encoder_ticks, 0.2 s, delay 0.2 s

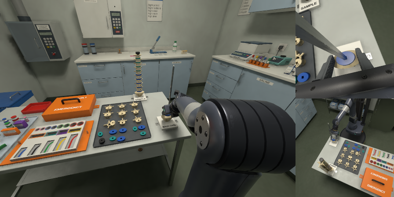R joints 18 14 98 22 33 -33, 544 -110 87, 64 0 -77, 0 -100 0, 53. Torso joints 232. Base. Head -12 32. Camera 28 134 540, 83 -18 -53, -21 -98 0
2254,2202,3158,2297,2420,1674,53,232,0,0,2048,1907,2412

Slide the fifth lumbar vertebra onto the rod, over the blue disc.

2221,2122,3245,2261,2401,1735,62,232,0,0,2048,1907,2413
